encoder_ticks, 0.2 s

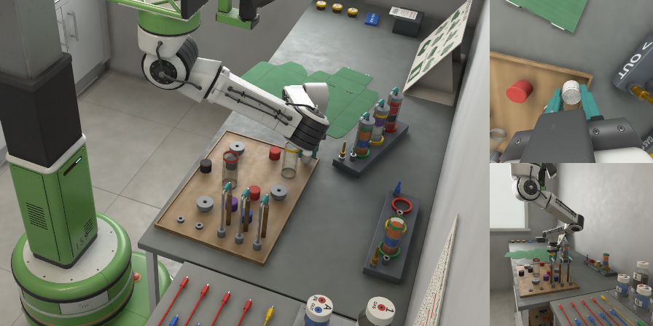R joints -12 66 -113 97 62 -73 4, 592 421 848, 0 0 -100, 92 40 0, 35. Torso joints 549. Base. Camera 938 -1114 2121, -26 71 -65, 92 38 6
1913,2802,768,3150,2758,1222,2095,35,549,0,0,2048

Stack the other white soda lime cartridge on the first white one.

1953,2831,786,3188,2782,1198,2108,30,550,0,0,2048
